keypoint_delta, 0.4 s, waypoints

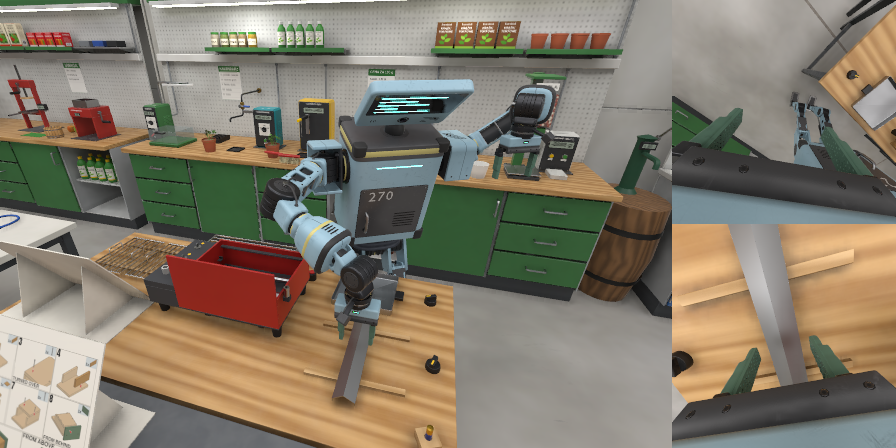R 57 688 671, -1 100 0, -97 -1 25, 69. L 569 357 1048, 0 100 0, -97 0 -23, 110. Base. Camera 1615, 0 46 89, 100 0 0

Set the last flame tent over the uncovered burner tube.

R501549499502500499502501499 L500500500 B500500500
